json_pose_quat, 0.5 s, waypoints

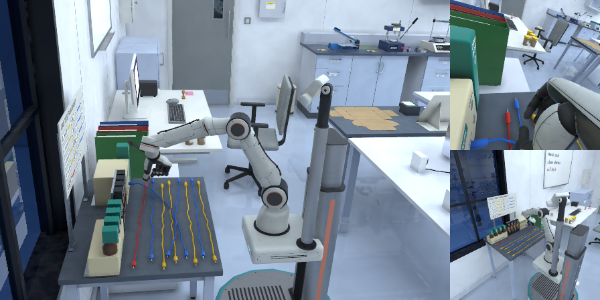R 628 -296 66, 26 -10 -96, -54 -84 -6, 5, tips 24 47 155, 25 86 157, 9 61 104, -14 56 92, -31 56 84. Base. Camera 560 1735 1109, -14 -91 -40, -99 13 4
{"arm": {"position": [0.628, -0.296, 0.066], "rotation": [0.010, 0.948, -0.284, 0.141], "gripper": 0.005, "thumb": [0.024, 0.047, 0.155], "index": [0.025, 0.086, 0.157], "middle": [0.009, 0.061, 0.104], "ring": [-0.014, 0.056, 0.092], "little": [-0.031, 0.056, 0.084]}, "base": [0.000, 0.000, 0.000]}

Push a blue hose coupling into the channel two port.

{"arm": {"position": [0.596, -0.308, 0.058], "rotation": [0.016, 0.878, -0.458, 0.136], "index": [0.025, 0.086, 0.156], "ring": [-0.014, 0.057, 0.093], "little": [-0.030, 0.056, 0.084]}}
